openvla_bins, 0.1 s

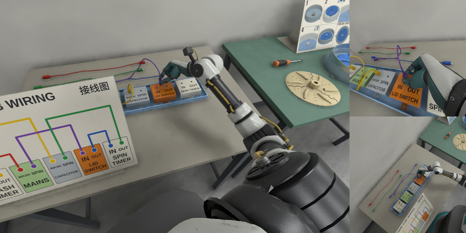R -54 -158 715, -74 56 38, -29 -77 57, 2, tips 16 35 124, 16 59 125, 7 44 66, -10 42 58, -21 41 53. Base. Camera 557, 3 -60 -80

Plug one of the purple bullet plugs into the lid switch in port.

124 129 128 128 129 127 1 128 128 128 128 128 128 128 128 127 128 128 128 128 128 127 128 128 128
